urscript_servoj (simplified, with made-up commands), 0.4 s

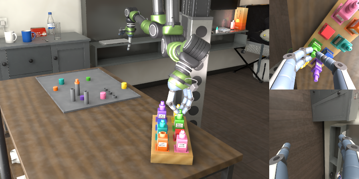R joints 66 -17 125 0 -108 0, 224 -540 120, 26 -58 -77, 31 -71 63, 126, tips 0 -75 146, 12 74 147, -12 74 147. L joints 89 9 99 32 -94 118, 135 672 117, -8 -4 -100, 93 35 -9, 5, tips 0 11 144, 12 -11 147, -12 -11 146. Torso joints 677. Base. Camera 431 1627 574, -12 -92 -36, -99 12 2
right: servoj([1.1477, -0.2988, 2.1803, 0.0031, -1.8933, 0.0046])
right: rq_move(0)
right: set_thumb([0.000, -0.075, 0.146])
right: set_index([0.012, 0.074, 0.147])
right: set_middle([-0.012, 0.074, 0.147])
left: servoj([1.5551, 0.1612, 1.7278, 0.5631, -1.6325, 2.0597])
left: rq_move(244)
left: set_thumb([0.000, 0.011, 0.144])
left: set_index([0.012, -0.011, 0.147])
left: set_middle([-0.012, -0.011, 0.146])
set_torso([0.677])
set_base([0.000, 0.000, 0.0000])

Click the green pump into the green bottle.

right: servoj([1.1460, -0.2999, 2.1832, 0.0027, -1.8945, 0.0061])
left: servoj([1.5553, 0.1564, 1.7086, 0.5640, -1.6142, 2.0486])
left: rq_move(255)
left: set_thumb([0.000, 0.001, 0.140])
left: set_index([0.012, -0.001, 0.143])
left: set_middle([-0.012, -0.004, 0.143])
set_base([0.000, 0.000, -0.0002])
